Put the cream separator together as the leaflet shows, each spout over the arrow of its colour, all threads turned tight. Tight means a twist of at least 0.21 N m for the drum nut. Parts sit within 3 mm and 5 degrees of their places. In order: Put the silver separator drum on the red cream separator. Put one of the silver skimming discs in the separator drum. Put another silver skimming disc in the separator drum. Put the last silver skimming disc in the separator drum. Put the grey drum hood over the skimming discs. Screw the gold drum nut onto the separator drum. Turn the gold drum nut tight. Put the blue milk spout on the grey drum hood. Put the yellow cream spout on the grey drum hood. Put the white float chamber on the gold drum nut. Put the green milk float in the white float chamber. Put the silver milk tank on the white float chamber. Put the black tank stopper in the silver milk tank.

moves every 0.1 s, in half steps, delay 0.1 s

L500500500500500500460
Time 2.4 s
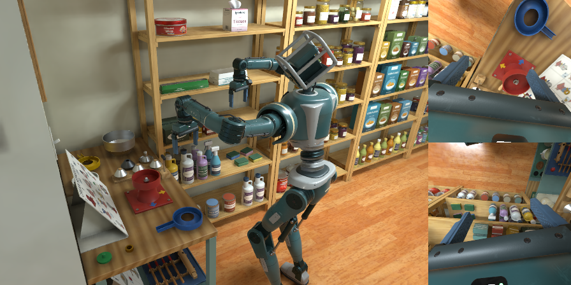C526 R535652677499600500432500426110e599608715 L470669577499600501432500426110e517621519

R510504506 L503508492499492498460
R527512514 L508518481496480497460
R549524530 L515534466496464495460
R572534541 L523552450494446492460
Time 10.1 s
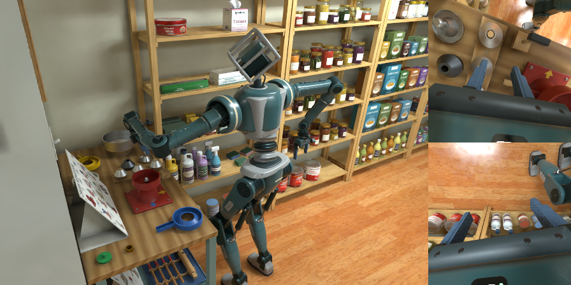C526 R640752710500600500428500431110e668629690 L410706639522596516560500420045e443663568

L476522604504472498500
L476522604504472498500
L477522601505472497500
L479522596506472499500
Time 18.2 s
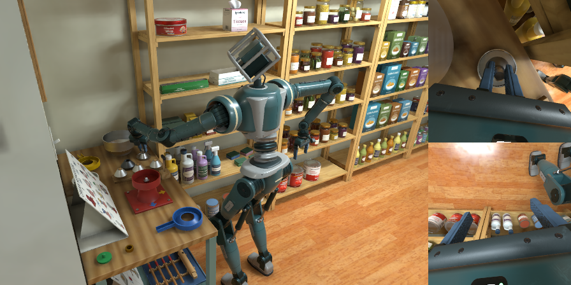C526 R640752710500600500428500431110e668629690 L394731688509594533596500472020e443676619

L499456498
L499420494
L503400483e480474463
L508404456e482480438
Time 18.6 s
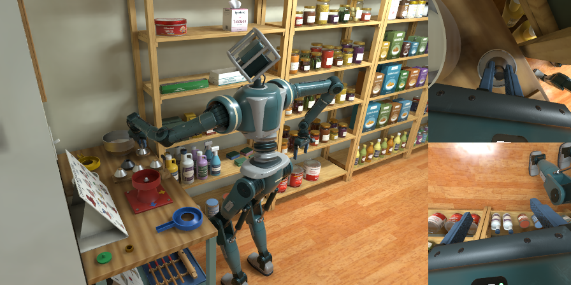C526 R640752710500600500428500431110e668629690 L394720687509594533596500472020e441674616

L517422428502498499500e486490414
L521444408
L523458399
L525470393
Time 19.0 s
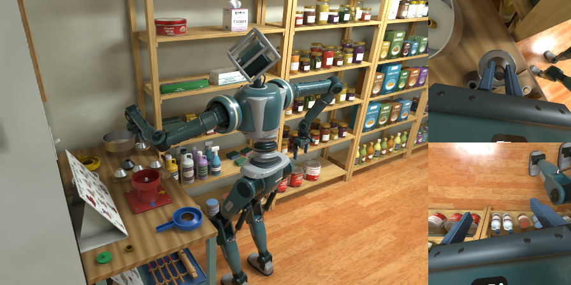C526 R640752710500600500428500431110e668629690 L399704669508594534596501473020e439671593

L526474391
L525478389
L523478390
L522480397
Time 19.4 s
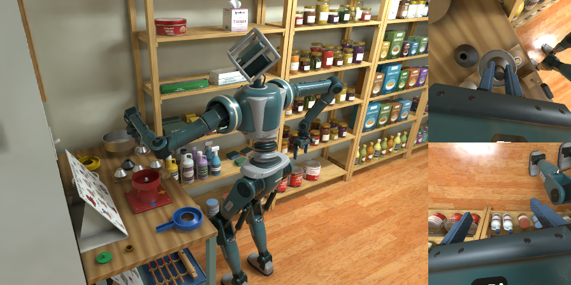C526 R640752710500600500428500431110e668629690 L404699646509594533596501473020e444665569

L520480402e533410396
L519482414e531370410
L517482428e526328439
L516484440e528330469
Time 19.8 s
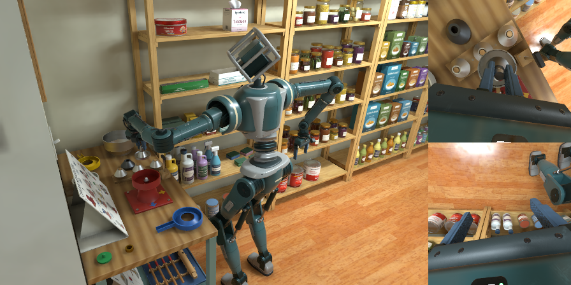C526 R640751710500600500428500431110e668629690 L408697630509594533596501472020e449649554

L514482436
L517480419
L521478399
L526476391
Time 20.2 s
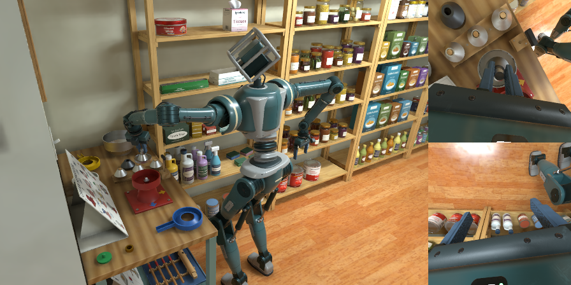C526 R640752710500600500428500431110e668629691 L413693612509594533596501473020e460614547

L527476392
L523480399
L522482410
L517486432
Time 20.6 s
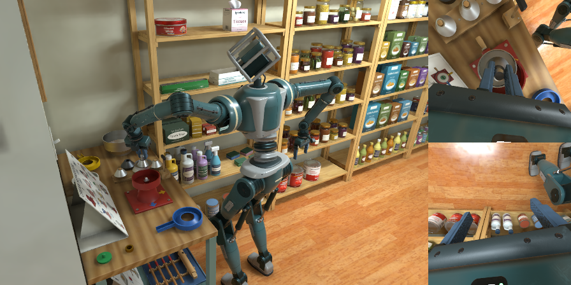C526 R640752710500600500428500431110e668629691 L417689593509594533596501473020e470606543

L511490457
L505494482
L501498493500500500500
hold
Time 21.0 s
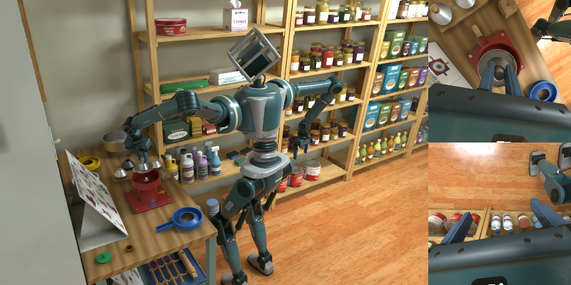C526 R640752710500600500428500431110e668629691 L419688585509594533596501473020e476603541

L500498500
L501498502
L503510501
L504522500
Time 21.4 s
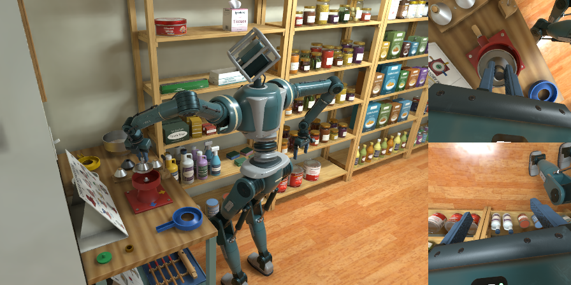C526 R640752710500600500428500431110e668629691 L419689585509594533596501473020e476603541

L507536501
L509544500
L505542502
L502534499
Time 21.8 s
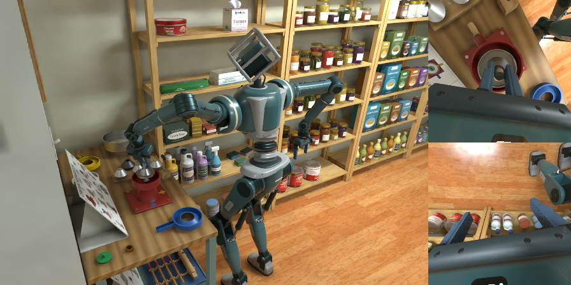C526 R640752710500600500428500431110e668629691 L421698585509594533596501473020e473606541

L502524499
L502516499
L500508500
hold
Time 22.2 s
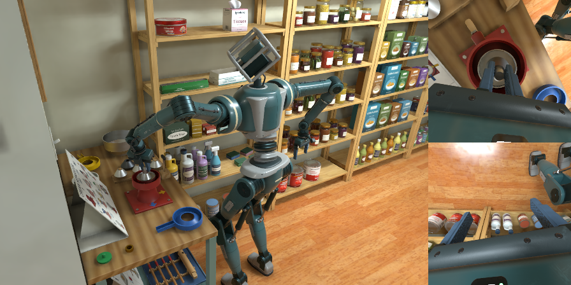C526 R640752710500600500428500431110e668629691 L421702585508594533596501473020e472608541

hold
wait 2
L500502500
L500508500
L501512502
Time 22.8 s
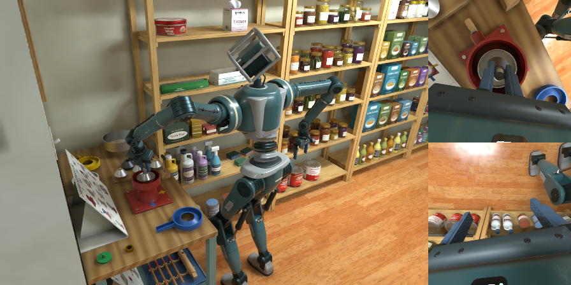C526 R640752710500600500428500431110e668629691 L421702585509594533596501473020e472608541

L500510500
hold
hold
hold
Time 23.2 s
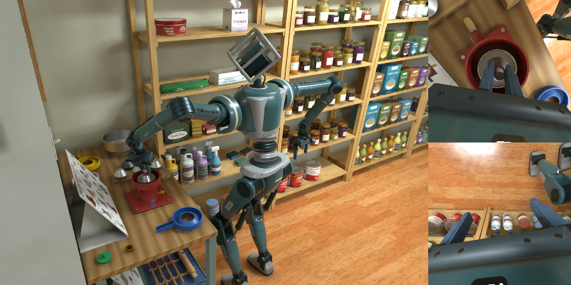C526 R640752710500600500428500431110e668629691 L421704585509594533596501473020e471609541

L501502502500500500514
hold
L500502500
hold
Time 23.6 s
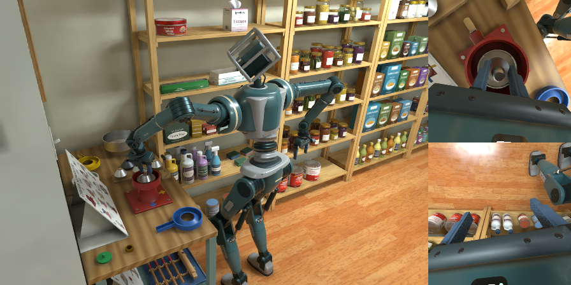C526 R640752710500600500428500431110e668629691 L421705585509594533596501473034e471609541

L500490500
L500474500
L493456508498502501540
L480444518496504500540
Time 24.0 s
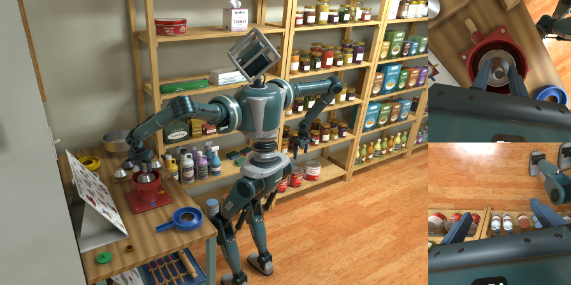C526 R640752710500600500428500431110e668629691 L420699585508594533596501472034e472607541

L462458536492506502540
L443490553488508503540
L431516564486510504536
L426524568485512505500
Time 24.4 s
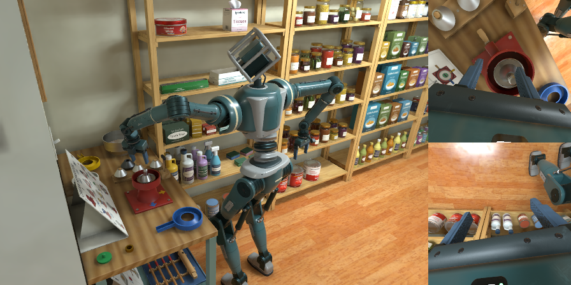C526 R640752710500600500428500431110e668629691 L409696596509597525594500466071e462613546

L433522565486512507500
L442518556487510506500
L446516550489508505500e455666532
L442522552489506505500e458678562
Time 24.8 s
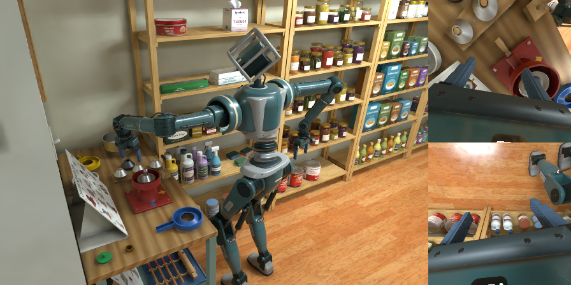C526 R640752710500600500428500431110e668629691 L397699607507599515591500459089e452630550

L437522563487508506500e456644598
L435526568486512507500e457586611
L435534568486514509500
L440544560488512508500
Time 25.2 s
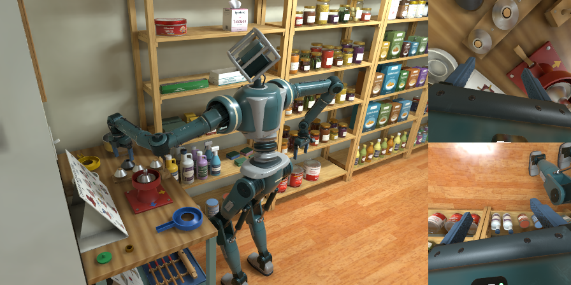C526 R640752710500600500428500431110e668629691 L382706620504600506588499453089e440662574

L452554547490510507500
L468552531493508508500
L484540514
L493522503
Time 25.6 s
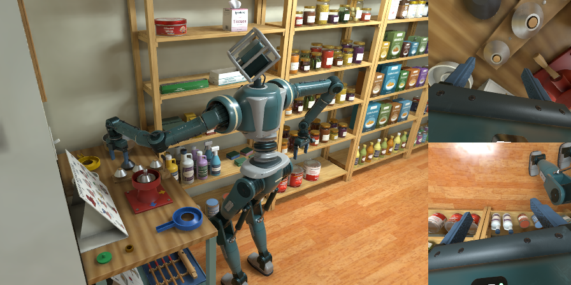C526 R640752710500600500428500431110e668629691 L375716627501600500586499449089e438666587

L497510499
hold
hold
hold
L498512501
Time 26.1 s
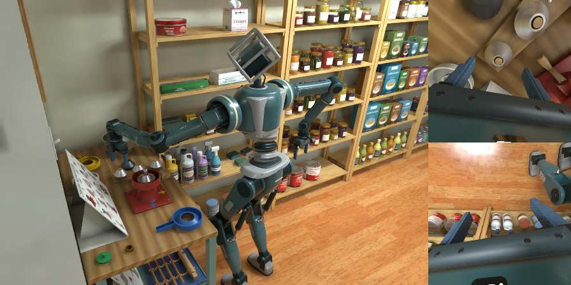C526 R640752710500600500428500431110e668629691 L375718627500600500586500449089e438667587

L496528500
L497542499
L498550501498500501500
L500552500
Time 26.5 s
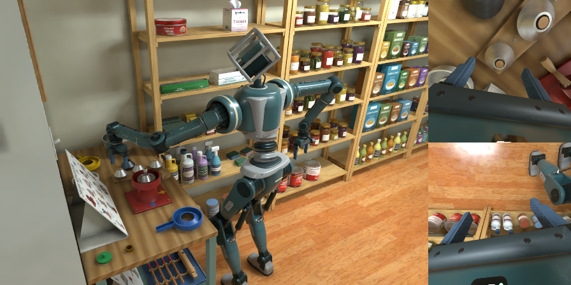C526 R640752710500600500428500431110e668629691 L374724627500600500586500449089e439669589

L500548500
L499536498
L500524500
L501512502
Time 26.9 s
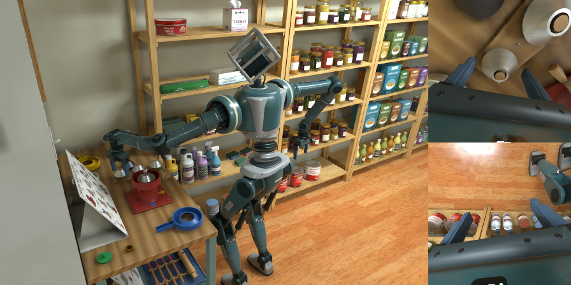C526 R640752710500600500428500431110e668629691 L374733627500600499586500449089e440672591

hold
hold
L500500500500500500469
hold
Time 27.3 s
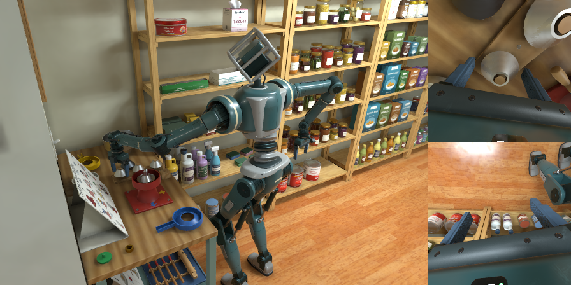C526 R640752710500600500428500431110e668629691 L374734627500600499586500449085e440672591

hold
hold
hold
hold
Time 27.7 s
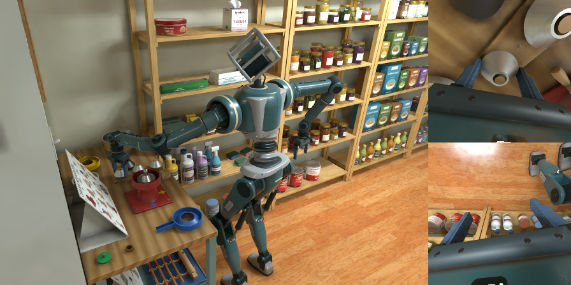C526 R640752710500600500428500431110e668629691 L374734627500600499586500449068e440672591

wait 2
L500480500
L499458498
L497428499
L500406500
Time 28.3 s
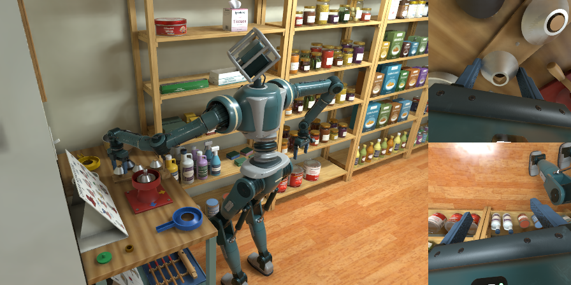C526 R640752710500600500428500431110e668629691 L374728627499600499586500449068e439671590

L505394496500504500500
L511396490499508498500e492460473
L522402476501514497500
L536412463501520497500
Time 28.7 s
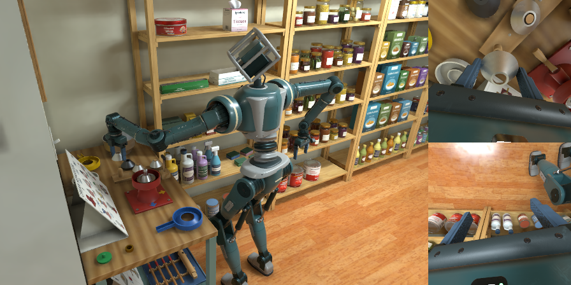C526 R640752710500600500428500431110e668629691 L376706626499600499584500445068e437664585

L550432447500528500500
L562452435500532500500
L570472427501534497500
L574484423501536497500
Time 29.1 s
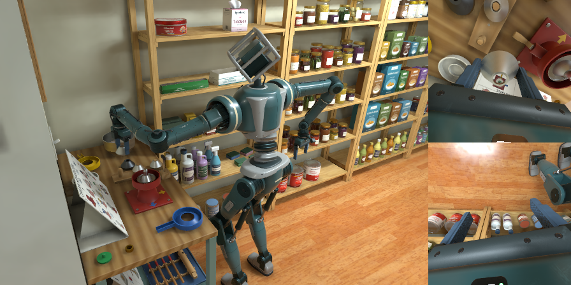C526 R640752710500600500428500431110e668629691 L388693614498600499571501429068e441656568

L573492426501536497500e562356398
L574496427502536499500e568340428
L576502427502534499500
L575504425501534497500
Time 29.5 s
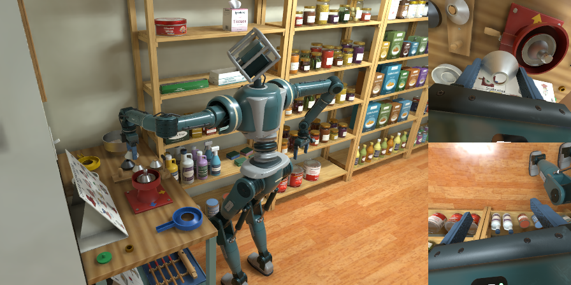C526 R640752710500600500428500431110e668629691 L404692599498600499549500413068e454629548

L570510429501534497500
L563516437500530500500
L544520457500520500500
L524520475499512498500
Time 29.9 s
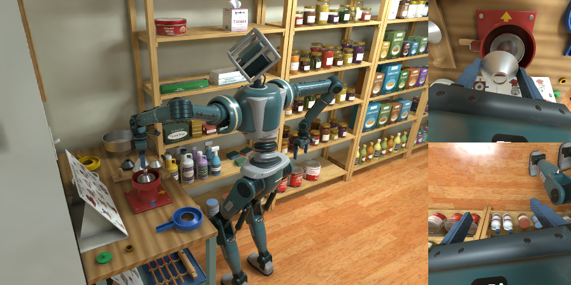C526 R640752710500600500428500431110e668629691 L418694585498600500529500404068e470610541

L508514489499506498500
hold
hold
L502516499
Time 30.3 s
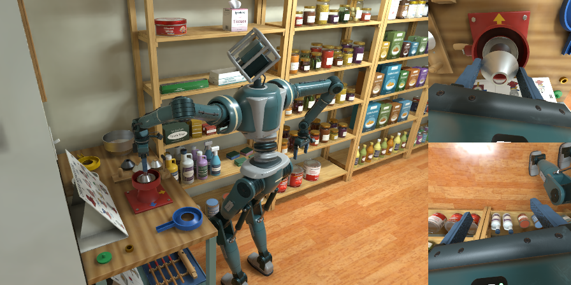C526 R640752710500600500428500431110e668629691 L420697583499600500525500403068e472609540

L504534498
L505544497
L503544496
L502540499
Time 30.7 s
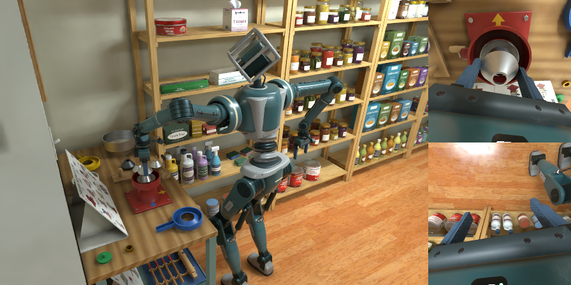C526 R640752710500600500428500431110e668629691 L421705582499600500525500403068e469611541

L500532500
L500526500
L500520500
L502512499
